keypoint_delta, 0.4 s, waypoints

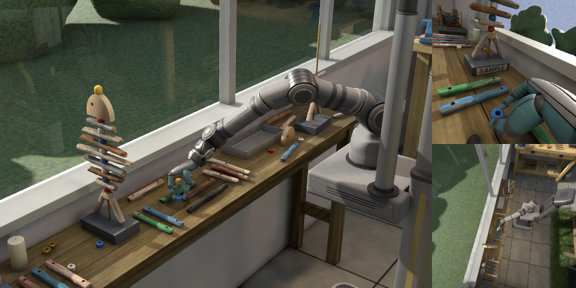R -115 911 1582, -3 85 -53, -100 0 5, 9, tips 13 23 104, 13 51 105, 6 37 56. Base. Camera 957, 0 42 91, 100 0 0

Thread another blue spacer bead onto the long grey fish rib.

R562434559472501500490500505t501512497i502488496m500501498 B500500500
